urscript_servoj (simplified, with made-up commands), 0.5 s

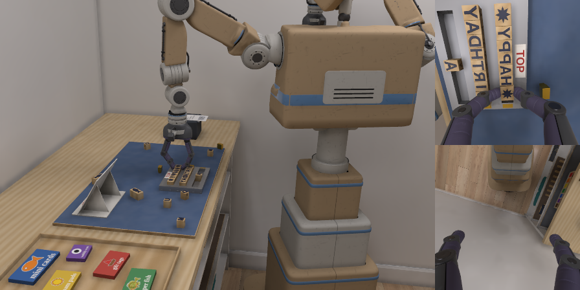R joints 149 -13 -120 76 -59 65 92, 346 -12 351, 0 0 -100, 0 100 0, 126, tips 0 -74 146, 0 74 147. L joints 19 127 -111 131 -1 -6 -27, -27 529 42, 0 -1 -100, 26 97 -1, 15, tips 0 16 146, 0 -16 146. Torso joints 493. Base. Camera -1419 588 629, 93 -12 -35, -12 -99 2
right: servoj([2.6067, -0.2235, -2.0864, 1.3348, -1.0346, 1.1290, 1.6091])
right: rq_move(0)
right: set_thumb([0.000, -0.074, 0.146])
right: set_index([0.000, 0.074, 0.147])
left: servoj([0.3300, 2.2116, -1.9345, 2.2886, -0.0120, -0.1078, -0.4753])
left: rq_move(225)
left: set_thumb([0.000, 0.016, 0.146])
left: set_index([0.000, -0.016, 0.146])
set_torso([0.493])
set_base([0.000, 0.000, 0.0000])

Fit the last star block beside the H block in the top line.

left: servoj([0.3296, 2.2138, -1.9358, 2.2915, -0.0112, -0.1090, -0.4766])
left: rq_move(210)
left: set_thumb([0.000, 0.021, 0.146])
left: set_index([0.000, -0.021, 0.146])
